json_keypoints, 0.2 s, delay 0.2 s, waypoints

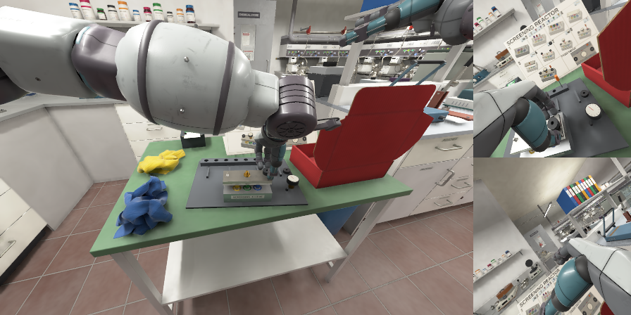R 650 -362 452, 78 57 -26, 62 -75 24, 119, tips 21 -14 152, 30 130 154, 6 130 155. L 638 -187 108, 1 -3 -100, -100 -1 -1, 34, tips 21 -31 153, 34 -85 155, 9 -85 154. Camera 264 -17 405, 83 -16 -54, -19 -98 0
{"right": {"points": [556.5, -430.8, 483.7, 606.8, -310.7, 436.0, 693.4, -414.3, 468.9], "thumb": [21.3, -13.6, 151.9], "index": [29.9, 129.6, 153.6], "middle": [5.7, 130.3, 154.5]}, "left": {"points": [637.0, -183.8, 227.7, 611.2, -187.3, 107.4, 665.3, -186.5, 108.0], "thumb": [21.4, -30.6, 152.9], "index": [34.1, -85.1, 154.8], "middle": [9.2, -85.3, 154.2]}}

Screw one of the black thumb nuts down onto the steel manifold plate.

{"right": {"points": [556.9, -430.9, 483.5, 607.2, -310.8, 435.7, 693.8, -414.4, 468.7]}, "left": {"points": [656.0, -166.8, 228.9, 635.6, -170.2, 108.7, 678.8, -169.5, 109.1], "thumb": [21.6, -31.4, 153.1], "index": [34.1, -85.8, 154.9], "middle": [9.2, -85.4, 154.2]}}
